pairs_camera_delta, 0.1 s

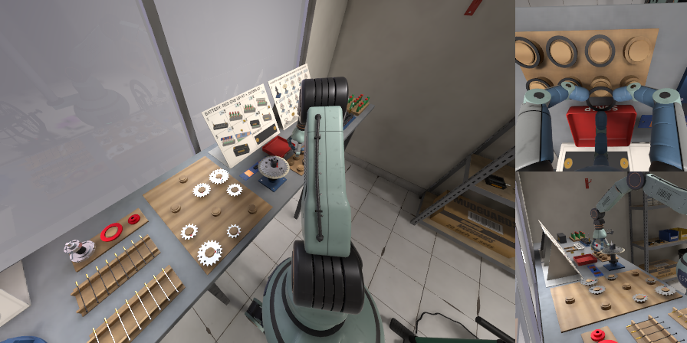R 210 -105 934, 0 66 75, -96 22 -19, 38, tips 0 -27 133, 23 13 133, -23 13 133. Base. Camera 673, 0 -67 -74

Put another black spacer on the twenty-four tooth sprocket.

position x=-5 y=-29 z=-41 rotation rx=-0.1 ry=+0.0 rz=+0.0 grip=-15 thumb thumb_x=+0 thumb_y=+3 thumb_z=-1 index index_x=-3 index_y=-2 index_z=-2 middle middle_x=+4 middle_y=-3 middle_z=-2 | base forward=+0 left=+0 turn_left=+0.0
